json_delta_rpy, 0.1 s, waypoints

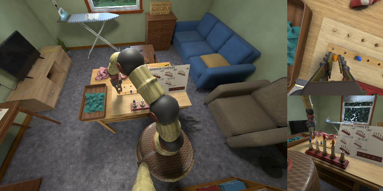R 647 130 104, 1 0 -100, 5 -100 0, 19. Camera 41 163 925, 46 -24 -86, -45 -89 0

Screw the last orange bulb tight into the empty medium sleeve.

{"arm": {"position": {"x": -51.6, "y": -34.9, "z": 30.8}, "rotation": {"roll": 0.0, "pitch": 0.7, "yaw": 34.4}, "grip": 0.07}}
